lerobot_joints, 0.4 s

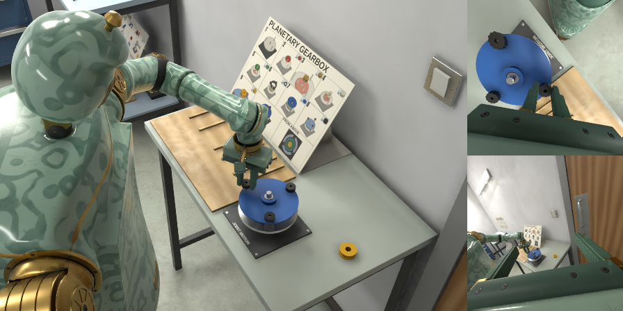R joints 21 60 22 107 -73 87 -64, 414 -332 1318, 39 92 -7, 92 -39 -6, 110. L joints 29 61 -41 121 97 -113 143, 355 313 920, 0 0 -100, -86 51 0, 24. Torso joints 396. Base. Camera 256 -589 1867, 5 73 -69, 100 -7 0
{"right_j1.pos": 20.9, "right_j2.pos": 59.7, "right_j3.pos": 22.4, "right_j4.pos": 107.0, "right_j5.pos": -72.6, "right_j6.pos": 86.7, "right_j7.pos": -63.5, "right_grip.pos": 100, "left_j1.pos": 28.6, "left_j2.pos": 60.6, "left_j3.pos": -41.1, "left_j4.pos": 120.8, "left_j5.pos": 97.5, "left_j6.pos": -113.3, "left_j7.pos": 143.1, "left_grip.pos": 22, "t1.pos": 395.9, "forward.pos": 0.0, "left.pos": 0.0, "turn_left.pos": 0.0}

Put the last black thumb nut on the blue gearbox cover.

{"right_j1.pos": 20.9, "right_j2.pos": 59.7, "right_j3.pos": 22.4, "right_j4.pos": 106.9, "right_j5.pos": -72.6, "right_j6.pos": 86.8, "right_j7.pos": -63.6, "right_grip.pos": 100, "left_j1.pos": 27.5, "left_j2.pos": 59.8, "left_j3.pos": -41.3, "left_j4.pos": 119.7, "left_j5.pos": 95.4, "left_j6.pos": -111.9, "left_j7.pos": 141.8, "left_grip.pos": 11, "t1.pos": 395.8, "forward.pos": 0.0, "left.pos": 0.0, "turn_left.pos": 0.0}
